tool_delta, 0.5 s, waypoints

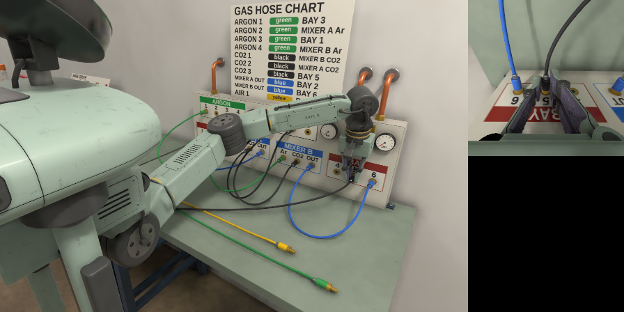R 360 419 779, 12 98 17, -81 0 59, 15. Base. Camera 519, 0 41 91, 100 1 0

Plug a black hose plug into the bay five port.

R494500501500498500485 B500500500
